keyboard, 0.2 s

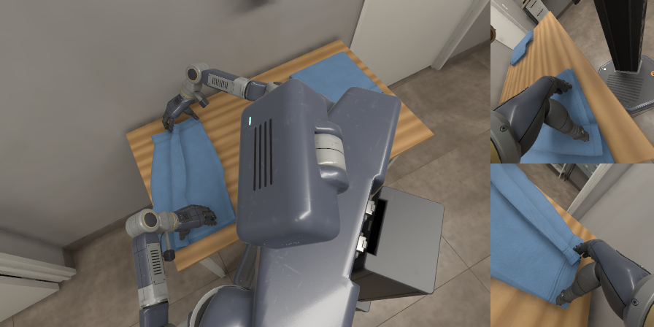R -319 962 674, -3 100 -2, -89 -4 -46, 96, tips 15 -12 123, 21 106 124, 4 107 125, -13 107 121, -28 104 102. L -227 964 246, -3 100 -1, -89 -3 -46, 96, tips 16 12 123, 21 -105 125, 4 -106 126, -12 -106 122, -28 -104 102. Base. Camera 1794, -6 89 45, 100 7 0

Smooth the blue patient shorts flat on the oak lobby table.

R> r8 s1 L> r5 j1
